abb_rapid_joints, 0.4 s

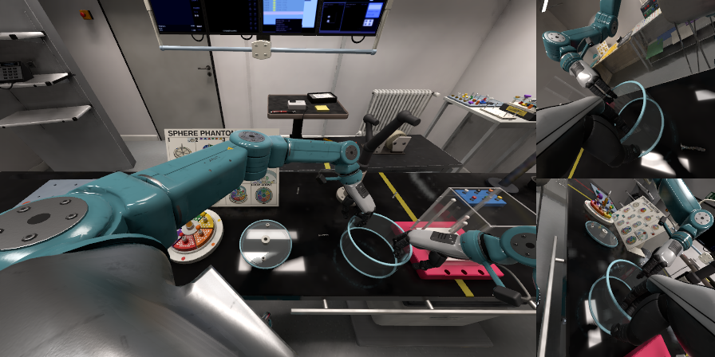R joints 51 25 -45 81 74 -77 -44, 498 -104 81, 0 0 -100, 17 98 0, 25, tips 15 27 125, 21 67 126, 4 66 125. L joints 80 16 -93 51 121 -65 -76, 529 60 81, 0 0 -100, 18 98 0, 13, tips 15 -27 124, 16 -67 126, 6 -43 74. Torso joints 451. Base. Head 39 42. Camera 94 53 565, 58 47 -67, 63 -77 0
T_ROB_R: MoveAbsJ [50.8,25.3,-45.1,81.2,74.2,-76.7,-44.2], vmax, fine, tool0;
T_ROB_R: g_MoveTo 24.8;
T_ROB_R: Set_thumb [15.1,26.7,124.6];
T_ROB_R: Set_index [21.1,66.7,125.6];
T_ROB_R: Set_middle [4.2,66.4,125.4];
T_ROB_L: MoveAbsJ [80.1,16.3,-92.7,51.5,121.2,-64.8,-76.2], vmax, fine, tool0;
T_ROB_L: g_MoveTo 12.6;
T_ROB_L: Set_thumb [15.1,-27.4,124.3];
T_ROB_L: Set_index [15.5,-66.7,125.6];
T_ROB_L: Set_middle [6.4,-43.5,74.3];
Set_torso [451.2];
Set_base [0.0,0.0,0.0];
Set_head [39.4,41.9];

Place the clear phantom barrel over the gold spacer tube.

T_ROB_R: MoveAbsJ [50.8,25.3,-45.1,81.2,74.1,-76.7,-44.3], vmax, fine, tool0;
T_ROB_R: g_MoveTo 13.7;
T_ROB_R: Set_thumb [15.1,32.7,124.6];
T_ROB_R: Set_index [21.1,60.7,125.6];
T_ROB_R: Set_middle [4.2,61.1,125.4];
T_ROB_L: MoveAbsJ [80.1,16.3,-92.7,51.5,121.2,-64.7,-76.2], vmax, fine, tool0;
T_ROB_L: g_MoveTo 4.8;
T_ROB_L: Set_thumb [15.1,-32.6,124.3];
T_ROB_L: Set_index [15.5,-60.3,125.7];
T_ROB_L: Set_middle [6.4,-43.5,74.7];
Set_base [-0.1,0.0,0.0];
